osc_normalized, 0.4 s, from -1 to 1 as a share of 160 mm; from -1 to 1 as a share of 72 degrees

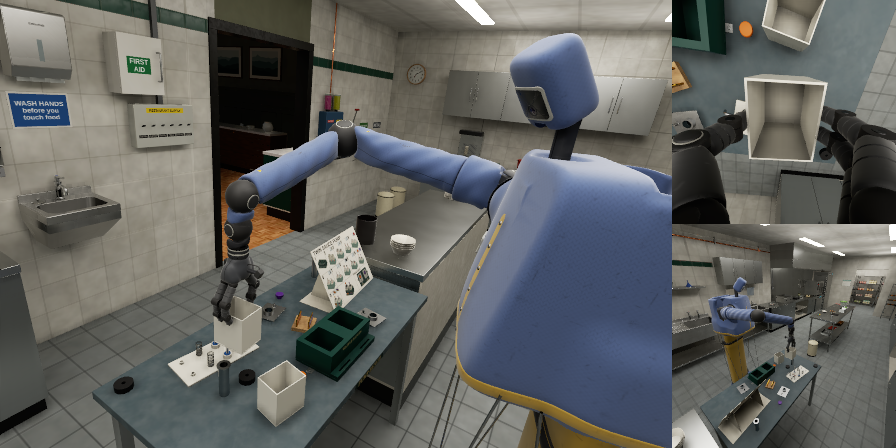R 795 14 282, 2 0 -100, 16 99 1, 85, tips 0 -55 177, 15 52 178, -15 52 178. Base. Camera 250 842 921, 28 -90 -34, -94 -32 8

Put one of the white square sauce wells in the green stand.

[-0.331, -0.477, 0.018, 0.002, 0.001, -0.009, 0.08, 0.000, 0.000, 0.000, 0.000, 0.000, 0.000, 0.000, 0.000, 0.000, 0.000, 0.000, 0.000]
